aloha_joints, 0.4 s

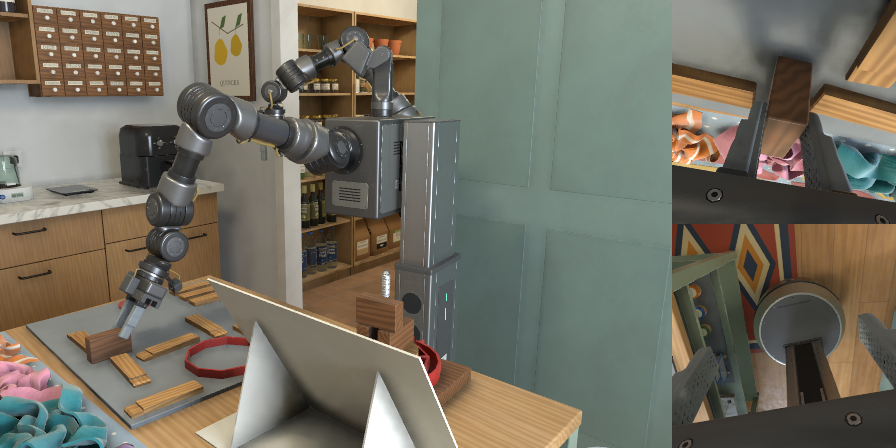R joints 149 -7 -132 99 -31 51 -159, 454 -13 354, 0 0 -100, 0 -100 0, 110. L joints -18 113 -53 104 -16 -26 -1, 236 780 62, 13 56 -82, -98 22 0, 27. Torso joints 737. Base. Camera -797 1483 563, 54 -81 -22, -83 -56 0
[-0.307, 1.970, -0.919, 1.818, -0.285, -0.454, -0.017, 0.25, 2.608, -0.122, -2.297, 1.731, -0.533, 0.892, -2.767, 1.00, 0.737, 0.000, 0.000, 0.000]

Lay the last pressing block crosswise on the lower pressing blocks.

[-0.256, 2.061, -0.995, 1.888, -0.270, -0.419, 0.038, 0.01, 2.608, -0.121, -2.297, 1.732, -0.533, 0.891, -2.767, 1.00, 0.737, 0.000, 0.000, 0.000]
